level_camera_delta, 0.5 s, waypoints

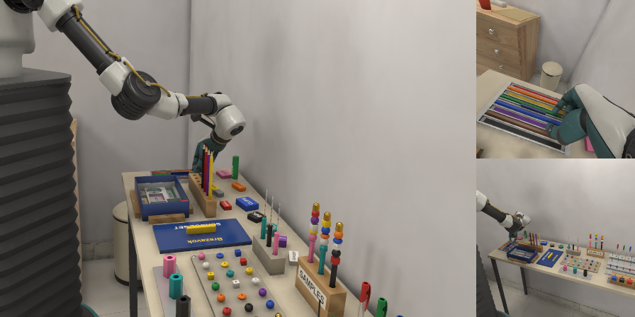R -112 463 1374, -35 93 -11, -24 2 97, 10, tips 15 29 124, 15 65 125, 7 43 70, -10 41 61, -22 40 57. Base. Camera 494, 2 29 96, 100 -5 0

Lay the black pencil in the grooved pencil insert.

R527452473491525463501t500499500i500499500m500500503r500500504l500500503 B500500500
